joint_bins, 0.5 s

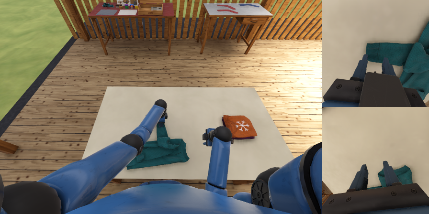R joints 19 -14 122 5 -93 -101, 386 -298 143, 26 1 -96, -96 13 -26, 40. L joints -27 34 45 0 -80 -61, 562 -25 61, 0 0 -100, -100 -4 0, 39. Torso joints 794. Base. Head -3 54. Camera 103 -4 910, 58 -3 -81, -5 -100 0

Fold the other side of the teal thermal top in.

128 128 128 128 128 128 109 128 138 94 128 152 128 107 128 128 128 128 128 128
